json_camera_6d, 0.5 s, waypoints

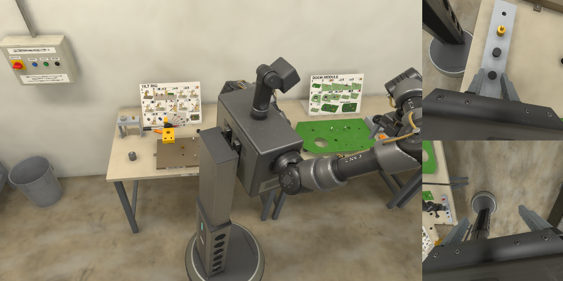R 621 24 969, -3 70 71, 39 67 -64, 110. L 263 93 1733, -52 64 57, -12 -71 69, 36. Base. Camera 1341, 3 -70 -71
{"right": {"position": [0.621, 0.024, 0.969], "rotation": [0.922, -0.257, 0.288, 0.385, 0.666, -0.639], "gripper": 0.110}, "left": {"position": [0.263, 0.093, 1.733], "rotation": [-0.844, -0.298, -0.447, -0.116, -0.711, 0.693], "gripper": 0.036}, "base": [0.000, 0.000, 0.000]}

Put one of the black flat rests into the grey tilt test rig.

{"right": {"position": [0.620, 0.024, 0.969], "rotation": [0.922, -0.257, 0.288, 0.385, 0.666, -0.639], "gripper": 0.110}, "left": {"position": [0.263, 0.101, 1.741], "rotation": [-0.845, -0.297, -0.446, -0.115, -0.712, 0.693], "gripper": 0.036}, "base": [0.000, 0.000, 0.000]}
